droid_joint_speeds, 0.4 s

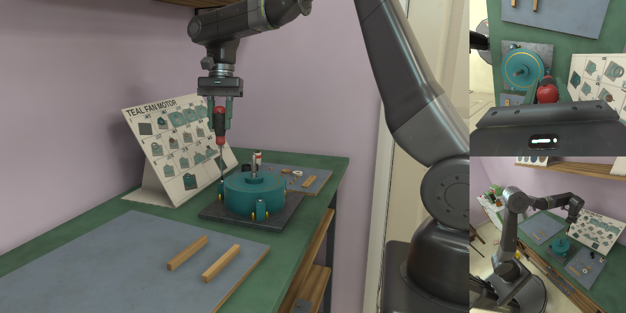R joints 15 38 61 10 86 -115, 590 -173 223, -2 19 -98, 99 15 1, 33. Torso joints 454. Base. Camera 187 648 403, 39 -88 -28, -92 -40 -3

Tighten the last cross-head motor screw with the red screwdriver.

[-0.02, -0.18, 0.30, -0.04, -0.51, 2.10, 0.79, 0.000, 0.000, 0.000, 0.000]
